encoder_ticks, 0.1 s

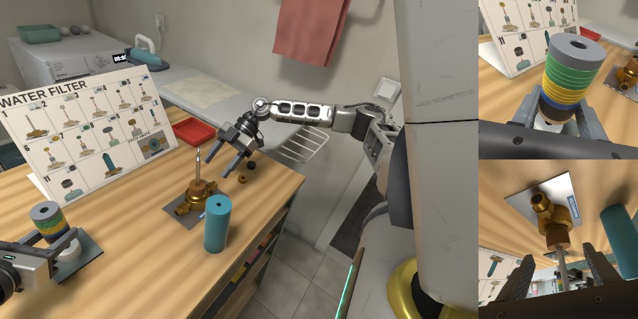R joints 74 71 -81 91 -52 62 -71, 473 -271 115, 17 71 -69, -97 23 0, 68. L joints 71 40 -89 70 -23 31 -88, 608 93 91, 41 -85 -34, -90 -44 1, 45. Torso joints 429. Base. Camera 171 179 584, 36 -69 -63, -83 -54 13
2885,2854,1126,3082,1460,2750,1243,68,2852,2503,1036,2848,1791,2403,1052,45,429,0,0,2048

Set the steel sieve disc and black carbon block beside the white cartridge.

2892,2855,1104,3079,1519,2721,1208,68,2850,2505,1038,2845,1790,2404,1046,35,428,0,0,2048
